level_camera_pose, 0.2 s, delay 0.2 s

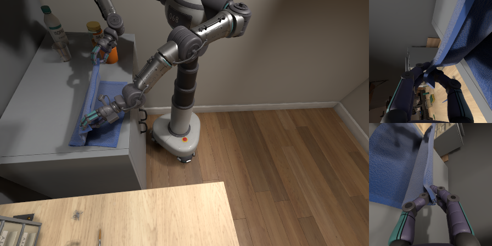R -292 466 575, -35 46 -82, -53 -82 -23, 0, tips 0 -2 97, 8 4 98, -8 3 97. L -252 480 295, -80 30 -52, 25 95 17, 0, tips 0 4 97, 8 -5 98, -8 -3 98. Camera 1480, 9 82 56, 99 -10 0
R427617394465546418447418477000t500500500i500500500m500500500 L437620324420530448525595517000t500500500i500500500m500500500

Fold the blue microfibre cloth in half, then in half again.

R428620394464545418453416474000t500528476i500477485m500478485 L438622324421532448527595518000t500472478i500525484m500522485
